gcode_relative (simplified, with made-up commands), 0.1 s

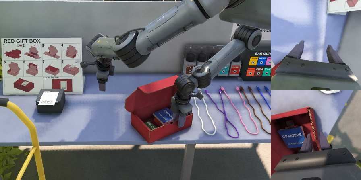R 207 35 60, 5 -3 -100, -87 49 -6, 28. L 576 83 188, 25 -34 -91, 33 -85 41, 78. Base. Camera -160 1140 997, 39 -73 -56, -87 -49 2

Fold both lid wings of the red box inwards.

T1 G91 G1 X0.1 Y0.0 Z0.0 A0.1 B0.3 C0.0 S0.1
T2 G91 G1 X0.0 Y0.0 Z0.0 A0.0 B0.0 C0.0 S51.6
